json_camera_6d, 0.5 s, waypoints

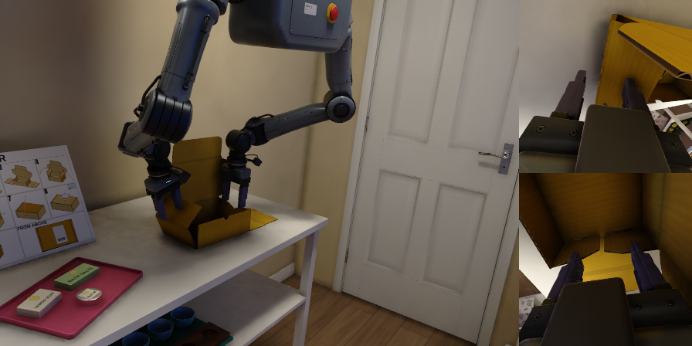R -89 94 1617, -10 96 27, -75 -25 61, 67. L -264 111 1398, 12 87 49, 64 -44 63, 52. Base. Camera 610, 9 -96 -26
{"right": {"position": [-0.089, 0.094, 1.617], "rotation": [-0.654, 0.139, -0.743, -0.749, -0.251, 0.613], "gripper": 0.067}, "left": {"position": [-0.264, 0.111, 1.398], "rotation": [-0.756, -0.239, 0.609, 0.643, -0.440, 0.626], "gripper": 0.052}, "base": [0.000, 0.000, 0.000]}

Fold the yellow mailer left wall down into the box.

{"right": {"position": [-0.085, 0.103, 1.617], "rotation": [-0.654, 0.144, -0.743, -0.751, -0.240, 0.614], "gripper": 0.068}, "left": {"position": [-0.240, 0.110, 1.426], "rotation": [-0.751, -0.237, 0.617, 0.650, -0.433, 0.625], "gripper": 0.052}, "base": [0.000, 0.000, 0.000]}
